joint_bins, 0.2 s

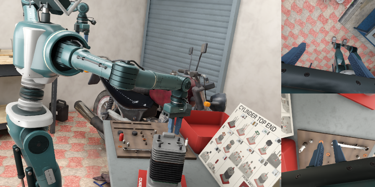R joints 76 79 -85 90 -92 82 -76, 419 -493 133, -1 0 -100, -100 5 1, 24. L joints -9 120 26 112 123 -92 32, 356 348 372, 0 0 -100, 0 -100 0, 110. Torso joints 488. Base. Camera -396 -1345 592, 57 78 -26, 82 -56 12

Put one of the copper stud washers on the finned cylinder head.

120 105 123 115 122 115 118 57 128 128 128 128 128 128 128 255 128 128 128 128
